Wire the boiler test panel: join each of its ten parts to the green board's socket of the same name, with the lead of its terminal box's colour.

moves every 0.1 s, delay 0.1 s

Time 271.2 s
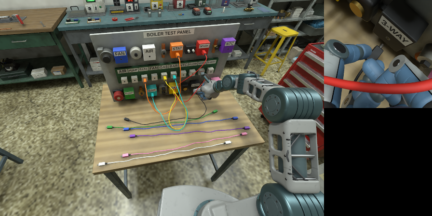C550 R560658416466576555594526522000t500474659i477500598m500485634r500500650e588575317 E509550

hold
hold
hold
hold
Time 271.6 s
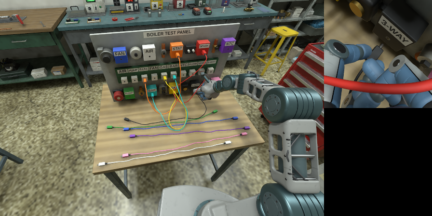C550 R560658416466576555594526522000t500474659i477500598m500485634r500500650e588575317 E509550

hold
hold
hold
R499500505500501500500
R498500509
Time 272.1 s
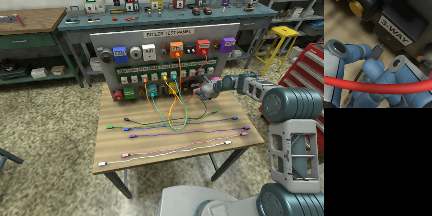C550 R560658416466576555594526522000t500474659i477500598m500485634r500500650e588575317 E509550

R498500510
R499499508
R499499507
R500499507
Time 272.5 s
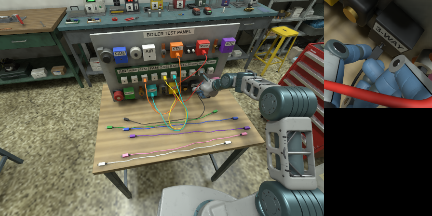C550 R559658419467576555594526521000t500474659i477500598m500485634r500500650e587577319 E509550

R500499506
hold
hold
hold
